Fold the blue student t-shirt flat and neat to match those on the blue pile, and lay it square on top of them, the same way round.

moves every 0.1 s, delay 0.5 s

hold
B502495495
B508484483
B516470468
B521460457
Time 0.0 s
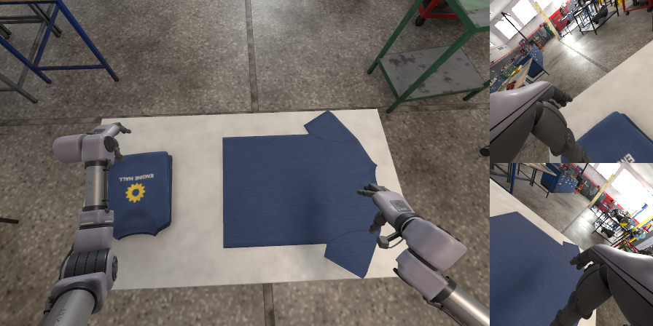C569 R591671277500600500495500600096t515488623i526605624m505606625r484606622l460602603e631601183 L388685338500600500505500400096t515512623i526395624m505394625r484394622l460398603e413638237

B522457454
B519461458
B513473471
B506488487
hold
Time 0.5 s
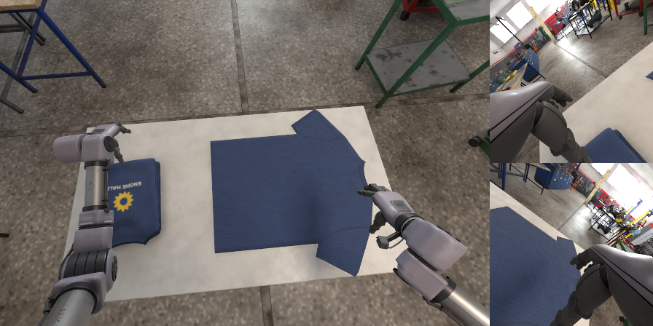C569 R602671273500600500501500600096t515488623i526605624m505606625r484606622l460602603e634602177 L402686345500600500499500400096t515512623i526395624m505394625r484394622l460398603e419639239

hold
hold
hold
hold
hold
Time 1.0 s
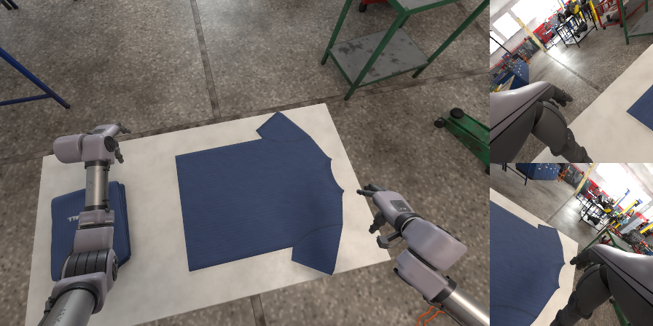C568 R595671279499600500496500600096t515488623i526605624m505606625r484606622l460602603e635601184 L392685339500600500504500400096t515512623i526395624m505394625r484394622l460398603e418638239

hold
R500502500e500502500 L500502500
R500508500e500508500 L500508500e500508500
R500516500e499518499 L500516500e500516500
R500522500e495528496 L500521500e500520500
R499523500e493530495 L500522500e500521500
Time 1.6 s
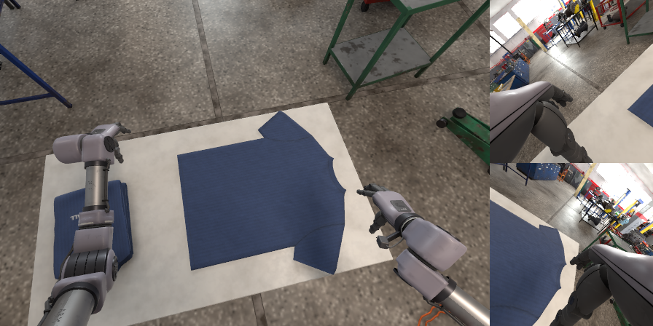C568 R596671279500600500496500600096t515488623i526605624m505606625r484606622l460602603e635601184 L393685340500600500504500400096t515512623i526395624m505394625r484394622l460398603e418638239

R499521500e500521500 L500520500e500521500
R500513500e508505507 L500514500e499517500
Re507498506
hold
R500500500
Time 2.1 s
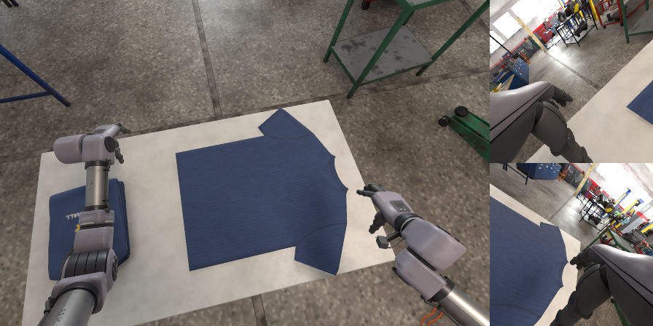C569 R592676280500600500495500600096t515488623i526605624m505606625r484606622l460602603e630608185 L388690340500600500505500400096t515512623i526395624m505394625r484394622l460398603e415642239

hold
hold
R498502496t500502501i500498501m500498500r500498500l500498501 L506500493500501500500t500498501i500502501m500502500r500502500l500502501
R497504491t500505501i499495501m500494500r501494500l501496502 L512500486500502500500t500495501i499505501m500506500r501506500l501504502
R496506488500501500500t500509501i499491501m500491500r501491500l501494503 L514502480500503500500t500491501i499509501m500509500r501509500l501506503
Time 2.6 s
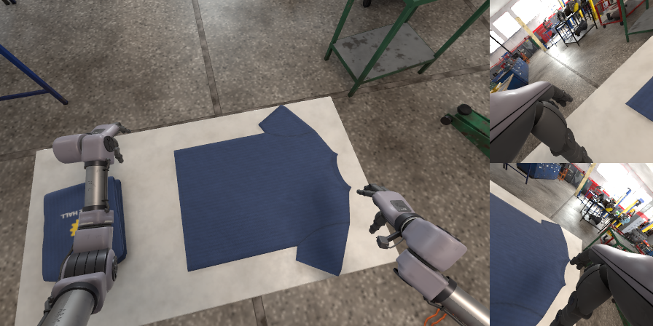C569 R596673277500600500496500600096t515488623i526605624m505606625r484606622l460602603e636603183 L393687338500600500504500400096t515512623i526395624m505394625r484394622l460398603e418640237

R496506488t500510501i499490500m500489500r501490500l501493503 L516501480500504500500t500490501i499510500m500511500r501510500l501507503
R495507487t500511500i499490500m500489500r501490500l501494503 L516501478500504500500t500489500i499510500m500511500r501511500l501506503
R496507487t500511500i499490500m500489500r501489500l501494503 L519502477500504499500t500489500i499510500m500511500r501511500l501506503
R495509486500501500500t500511500i499490500m500489500r501489500l501493502 L520503474499504499500t500489500i499510500m500511500r501511500l501507502
R494510485t500511500i499489500m500489500r501489500l502491502 L519502474499504500500t500489500i499511500m500511500r501511500l502509502
R494510485500501500500t500511500i499489500m500489500r501489500l502491501 L520503472500505500500t500489500i499511500m500511500r501511500l502509501
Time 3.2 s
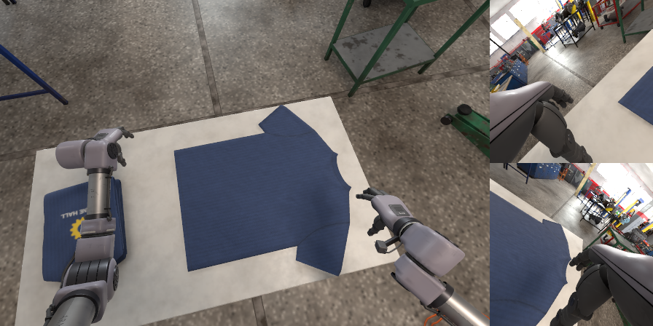C570 R595674273500600500497500600088t515495624i525598626m505599625r485599622l461597606e631607176 L398687332500600500501500400088t515505624i525402626m505401625r485401622l461403606e419644229

R495510484t499500500i500500499m500499500r501494500l502492500 L523504470500505500500t499500500i500500499m500501500r500505500l502508500
R494512484t500510499i500495499m500497499r500495500l502491500 L522504470500505500500t500490499i500505499m500503499r500505500l502509500
R495513485500501500500t500499500i500498500m500498500r500499500l500501500 L522505470500506499500t500501500i500502500m500502500r500501500l500499500
R495514485t500503500i500496500m500495500r500498500l500500499 L522506468499506499500t500497500i500504500m500505500r500503500l500500499
R494514484500501500500t500503500m500499500l500498500 L523506467499506500500t500497499m500501500l500502500
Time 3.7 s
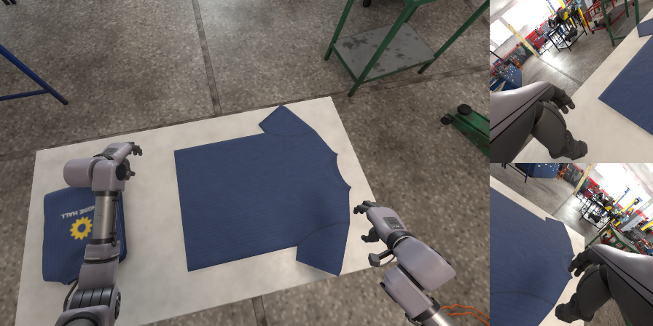C570 R592680265500600500498500600052t515513625i523580626m505580625r486580622l464584610e620614165 L410688317500600500492500400051t515487625i523420626m505420625r486420622l464416610e421649213

R494514485500501500500t501522496i499490499m500496499 L522507468500506500500t501479496i499510499m500504499
R495515485t500501500i500499500m500499500r500499500l500498500 L522508468500506499500t500499500i500501500m500501500l500502500
R495516486500501500500t500504499i500497500m500498500l500499500 L521508467500506499500t500497500i500502500m500502500l500501500
R495516487t500490502i500504501m500500501 L521508468500506500500t500509502i500496501m500500501
R495516487499501500500 L521509467499506500500t500505501
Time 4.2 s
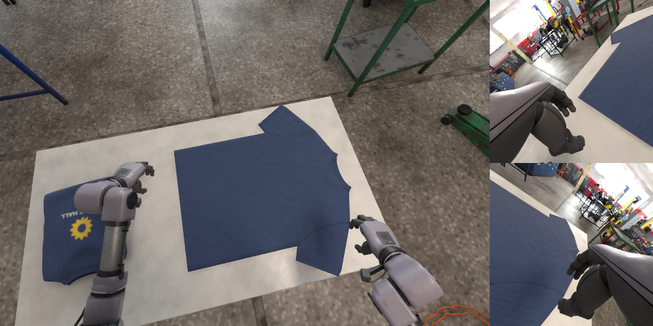C569 R589686257500600500499500600045t515517624i523576625m505576625r487576622l465579609e605619154 L421691301500600500482500402044t515483624i523424625m505424625r487424622l465421609e427651196

R495516489 L520509468499506500500
R496517490500501500500t500498500 L519509469500506500500
R496516490 L517510469500506499500
R496516490500501500500 L517511470500506499500
R496516492 L516512472500505500500
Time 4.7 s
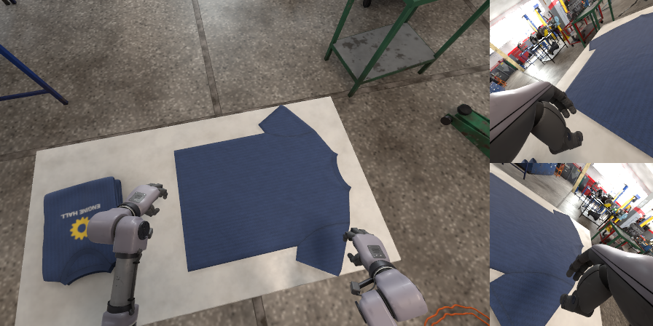C569 R586695249500600500501500600036t515523624i523573625m505574625r487575622l466576609e592622147 L433695283500600500471500404036t515477624i523426625m505426625r487425622l466424609e436650179

R497516493500501500500 L515514473500505500500
R497517493 L514516474499505500500
R497517494 L512519475499505500500
R497515495 L512520477500505499500
R498515495 L511520478500504499500
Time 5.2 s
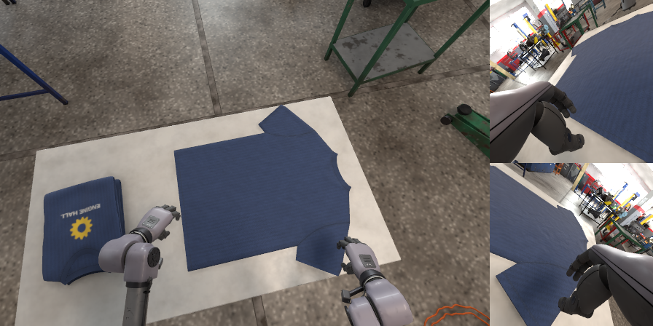C570 R583704244500600500503500600040t515519625i523574626m505574626r487575622l466576609e582624145 L443700266500600500461500408039t515480625i523426626m505426626r487425622l466424609e446645164

R498515495500501500500 L509519480500504500500
R498514497 L509519482500504500500
R498513497 L508517484500503500500
R499511497 L507515485500503500500
R499509498 L505514487
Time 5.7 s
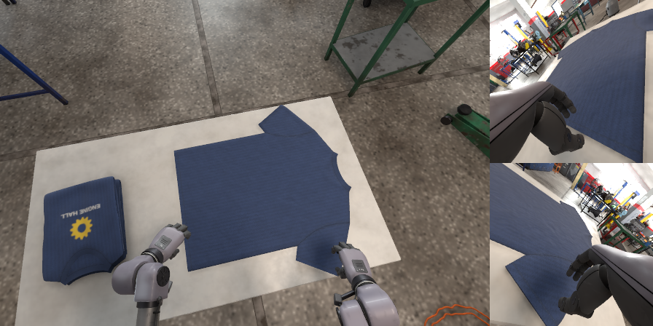C569 R582713240500600500504500600040t515519624i523574626m505574626r487575622l466576609e576626145 L451711251500600500452500412039t515480625i523426626m505426626r487425622l466424609e453640155

R499506499 L503508493500501500500
R500502500
hold
hold
R500502499 L501502499
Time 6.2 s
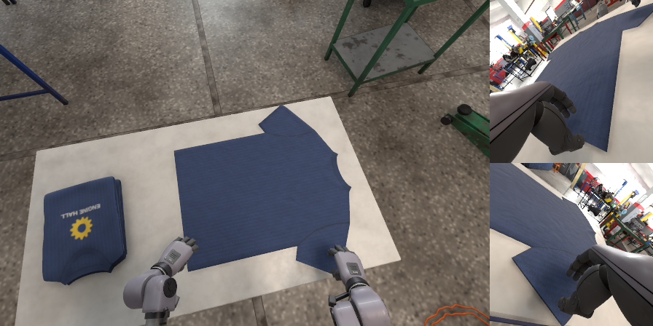C569 R581720238500600500504500600040t515519624i523574626m505574626r487575622l466576609e573628147 L454719243500600500447500415039t515481625i523426626m505426626r487425622l466424609e455638152

R500504499 L503504499
R501506500 L505505499
R501506500500501501500 L506506499
R500506500 L505506499
R500505500 L504505499
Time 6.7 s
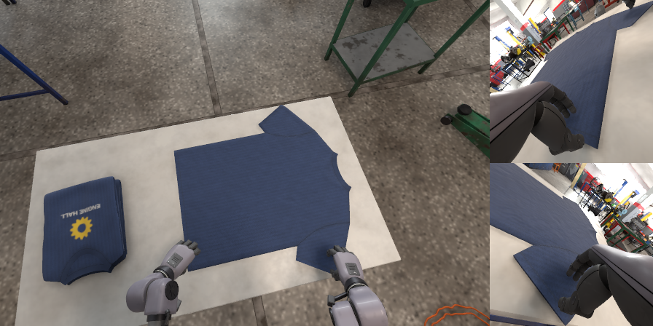C569 R581721238500600500504500600040t515519624i523574626m505574626r487575622l466576609e573629147 L455721242500600500446500416039t515481625i523426626m505426626r487425622l466424609e456637152

R500503500
hold
hold
hold
L500501500
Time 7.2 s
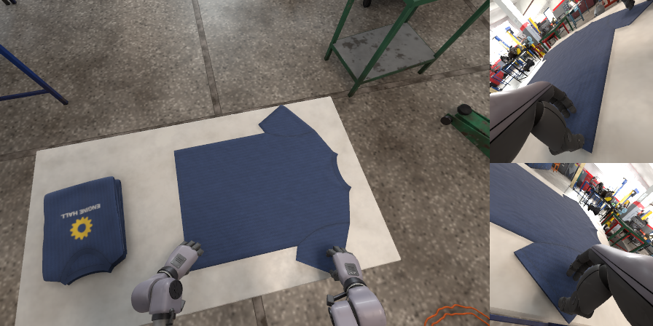C569 R581724238499600500505500600040t515519624i523574626m505574626r487575622l466576609e573630148 L458724241500600500446500416039t515481625i523426626m505426626r487425622l466424609e459638153

R500502500 L500502500
R500503500 L500502500
R500503500 L500502500
R500502500 L500503500
R500502500 L500503500
R500502500
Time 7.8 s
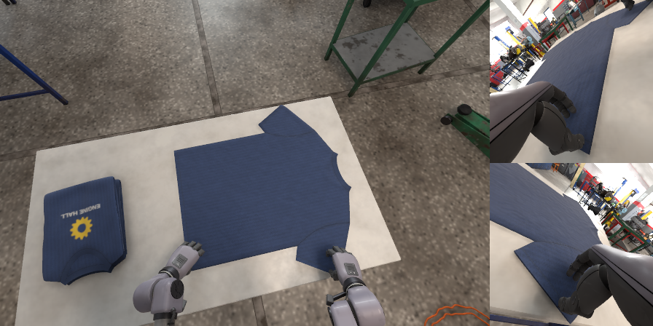C570 R581725238500600500505500600040t515519624i523574626m505574626r487575622l466576609e573630149 L458725241500600500446500416039t515481625i523426626m505426626r487425622l466424609e459638153

L500501500
hold
hold
hold
hold
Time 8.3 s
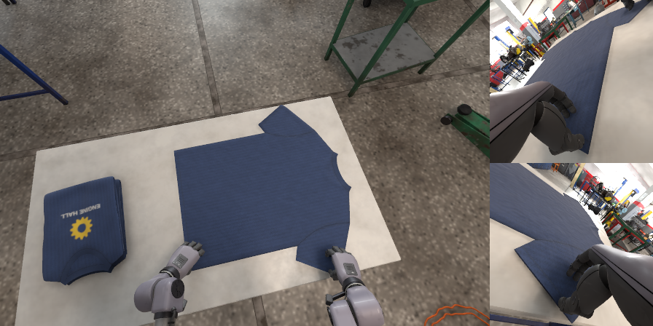C569 R581726238499600500505500600040t515519624i523574626m505574625r487575622l466576609e572631149 L458726241500600500446500416039t515481625i523426626m505426625r487425622l466424609e459638153

Lm500499500
Rt499500500
Ri500500499 Li500500499
R500502500 L500501500
Rm500501500 L500502500
hold
Rt500501500m500501500 L500502500m500499500
R500503500i500500501m500501500
Lt500500499
R500502499 Li500500501
Rt500502500i500499500m500499500r500498500l500499500 Lt500498500m500501501r500502500l500501500
R500502501t501507499i500497499r500495500l501495500 L500502500t500501501m500499501r500503500l501503500
R500502502t502520496i499489498m500495499r501494500l501494500 L501503501t501485498i500506499m500503500r500505500l501505500
R500502502t503534489i499482496m500491498l501495500 L501503502t503468491i499515497m500508498r500505500l501505500
R500502502t504538484i498479494m500489497r500496500l501496500 L502502502t504457482i498522493m500512496l501504500
R500502502t503528486i499482494m500489497r500495500l501495500 L502502501499500500500t504467485i498520494m500512497r500505500l501505500
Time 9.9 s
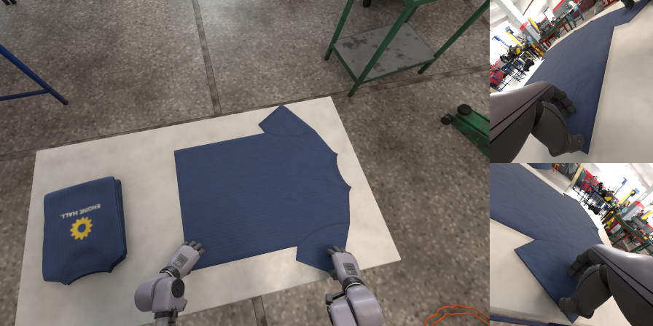C569 R581726238499600500505500600040t515519624i523574625m505574625r487574622l466575609e572631149 L458726241500600500446500416039t515481624i523426625m505426625r487426622l466425609e459638154

R500501502t502517492i499485495m500491498r501494500l501494500 L501501501t502483491i499514495m500511497r501507500l501507500
R500502503r501494500l501494500 L501501502t502486493i499515495m500508498
R500502503t503516492i499483494m500493499r500495500l501495500 L501502502t502485493i499516495m500508498r500505500l501505500
R501502502r500496500l501496500 L501502502t503484492i499517494m500509498r500504500l501504500
R501503502t503518490i498482493m500493498r500497500l501497500 L501502502i499517494m500509498r500504500l501504500
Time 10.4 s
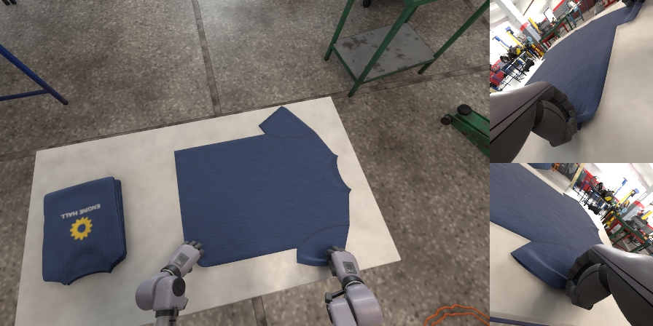C569 R581726239499600500505500600000t516548617i522561623m505563622r487567622l468568609e572632150 L459727242500600500446500416000t517450615i522439623m505436622r487432622l467431609e460639155

R501503502t503520489i498480493m500492498r500497500l501497500 L502503503t503482490i498519493m500510497r500504500l501504500
R500502502t503521488i498480492m500492497 L502502503t503481490m500510497
R500502503t503522488i498479492m500491497r500498500 L502502502t504480489i498519492r500502500
R500503503t504523487i498479491r500498500l500498500 L502503502t504479488i498520492m500510496r500502500l500502500
R501503502i498478491m500491497 L502502502m500511496r500502500
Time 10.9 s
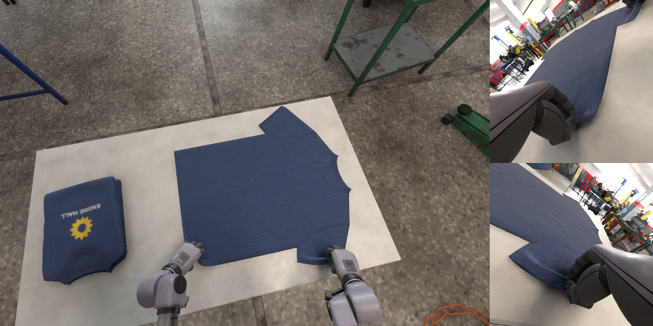C570 R581726241499600500505500600000t517548618i522560624m505560623r488559622l469560609e573632151 L459726243500600500446500416000t516450617i522440624m505440624r488440622l469440609e460639156

R501502502t504524486m500490496r500498500l500498500 L502502502t504479488i498521492
Lt504478487i498521491r500501500l500501500
Rt504525486i498477490m500490496r500498500l500498500 Lt504477487i498522491m500511495r500502500l500502500
L500502500
hold
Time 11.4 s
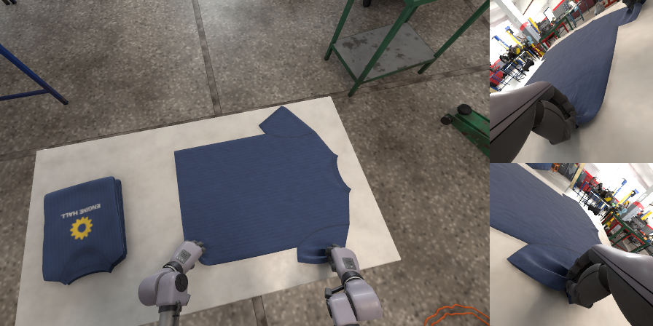C570 R581726242499600500505500600000t516548619i522560625m505558624r488556622l470557609e573633152 L460726244500600500446500416000t516450618i522440625m505441625r488444622l470443609e461640157

R500503500t504525485i498476489m500489495r500499500 Lt504476486m500512495
Rl500499500 Li498523490
hold
Lr500501500l500501500
Lm500513494
R500502500
R500498500499499499500 L500501500
R500493501i498475489 L500498500499500500500
R500488502499499500500 L500496501
R499485503499499500500 L500495501499499500500t505476485i498524489
R499485504498499499500t504526484m500489495r500499500 L500494502
